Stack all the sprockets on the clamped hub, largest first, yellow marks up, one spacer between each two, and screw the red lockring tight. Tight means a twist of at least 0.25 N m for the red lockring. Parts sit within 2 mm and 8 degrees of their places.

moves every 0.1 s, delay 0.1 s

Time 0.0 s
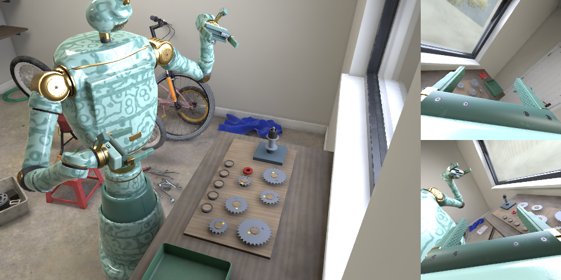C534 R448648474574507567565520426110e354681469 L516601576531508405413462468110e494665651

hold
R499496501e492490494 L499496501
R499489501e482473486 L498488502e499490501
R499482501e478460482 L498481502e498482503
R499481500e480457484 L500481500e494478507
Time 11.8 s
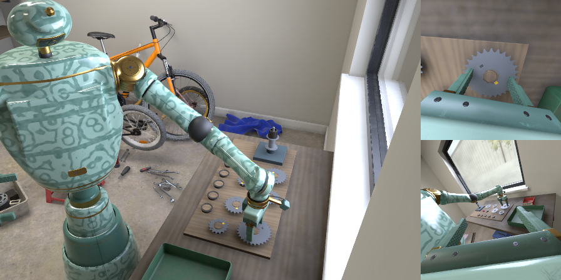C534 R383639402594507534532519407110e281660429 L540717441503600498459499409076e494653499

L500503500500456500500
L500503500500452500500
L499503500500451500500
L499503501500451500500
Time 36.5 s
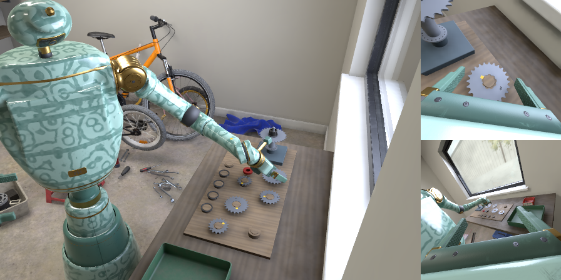C534 R383639402594507534532520407110e281660429 L571714514568568529542497409110e483668549

hold
L500501500500500500479
hold
hold
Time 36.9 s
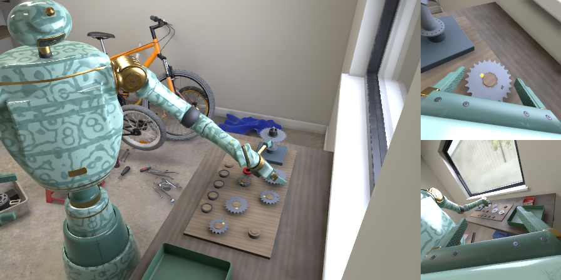C534 R383639402594507534532520407110e281660429 L571716514568567529542497409099e482669548

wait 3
L500498500
L500492500
L500483499500501500500
L500468499500504500500
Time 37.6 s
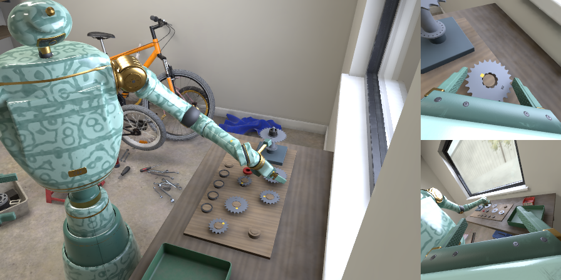C534 R383639402594507534532520407110e281660429 L571713513568568529542497409099e483668549

L501455502500507500500
L502446513500510500500
L502446525501512501500e496480536
L503452538501513501500e489479541
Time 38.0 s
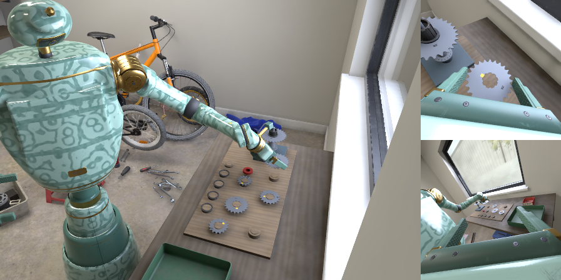C534 R383639402594507534532520407110e281660429 L571693518571568519529497404099e483661561

L503461549500513501500e482480542
L503473557500513501500e476482541
L503483560501512500500e473485535
L503492556501511499500e474488528
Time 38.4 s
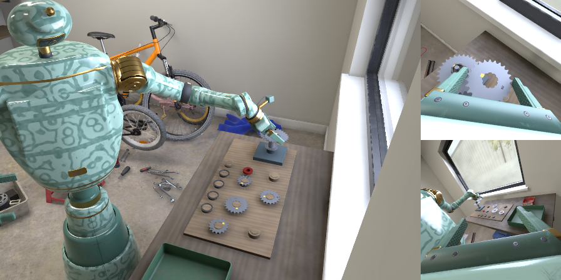C534 R383639402594507534532520407110e281660429 L573681537572569507512498401099e476655574

L502499548501509500500e479490521
L501507531501506500500
L500512514
L500512504
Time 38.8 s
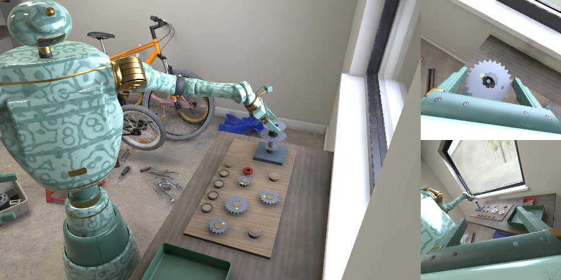C534 R383639402594507534532520407110e281661429 L574683554573568500500500400099e467651584

L500508500
L499505500
L499503500
hold
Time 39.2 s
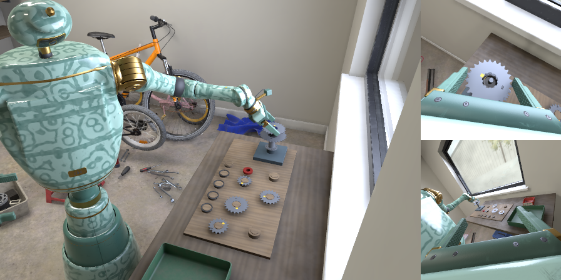C534 R383639402594507534532520407110e281660429 L574686555573568500500500400099e467652583

hold
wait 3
L500500500500501500500
L500502499
L499503499501501500500
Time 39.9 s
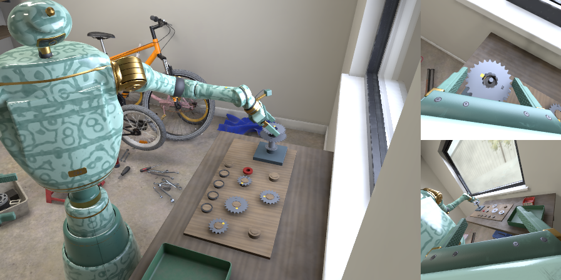C534 R383639402594507534532520407110e281661429 L574686554573568500499500400099e467652583

L497502499
L498501500
L501501500
hold
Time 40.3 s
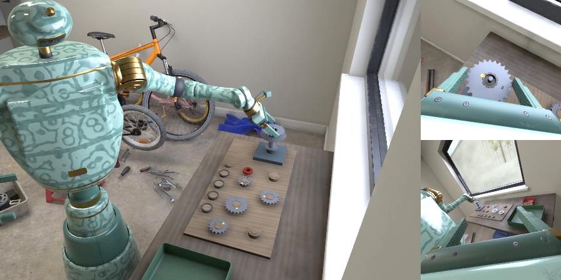C534 R383639402594507534532520407110e281661429 L574687554573568500499501400099e467652583

L499499499
hold
L501500499
hold
L499500500
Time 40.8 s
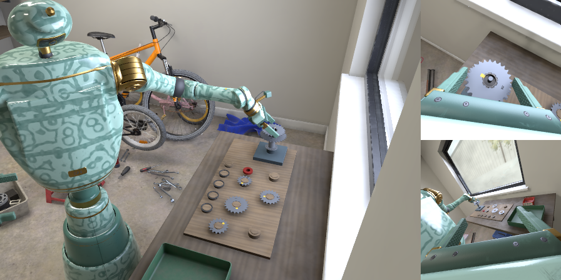C534 R383639402594507534532520407110e281661429 L574687554573568500499501400099e467653583

L499501500
L499502500
L500503500
L500505500
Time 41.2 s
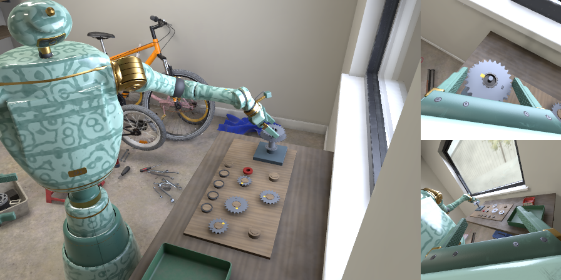C534 R383639402594507534532520407110e281661429 L574688554573568500499501400099e467653583

L500505500
L499505500
L499505500
L500505500
